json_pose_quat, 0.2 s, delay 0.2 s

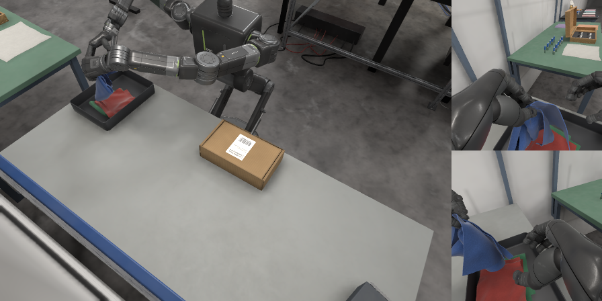R 444 -382 1023, 49 51 -71, 77 -63 8, 50, tips 15 14 124, 21 80 126, 4 80 125, -13 80 121, -28 82 109. L 539 -286 1088, -30 -51 -81, -69 70 -18, 0, tips 16 -36 126, 21 -52 126, 4 -51 125, -13 -47 121, -27 -49 109. Base. Camera 1081 671 1883, -51 -31 -80, -55 83 3
{"right": {"position": [0.444, -0.382, 1.023], "rotation": [0.129, -0.827, -0.412, -0.361], "gripper": 0.050, "thumb": [0.015, 0.014, 0.124], "index": [0.021, 0.080, 0.126], "middle": [0.004, 0.080, 0.125], "ring": [-0.013, 0.080, 0.121], "little": [-0.028, 0.082, 0.109]}, "left": {"position": [0.539, -0.286, 1.088], "rotation": [0.243, 0.335, -0.890, 0.192], "gripper": 0.000, "thumb": [0.016, -0.036, 0.126], "index": [0.021, -0.052, 0.126], "middle": [0.004, -0.051, 0.125], "ring": [-0.013, -0.047, 0.121], "little": [-0.027, -0.049, 0.109]}, "base": [0.000, 0.000, 0.000]}

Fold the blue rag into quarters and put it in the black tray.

{"right": {"position": [0.453, -0.375, 1.025], "rotation": [0.117, -0.837, -0.389, -0.367], "index": [0.021, 0.079, 0.126], "middle": [0.005, 0.080, 0.125]}, "left": {"thumb": [0.020, -0.073, 0.107], "index": [0.019, -0.030, 0.117], "middle": [0.005, -0.042, 0.120]}}
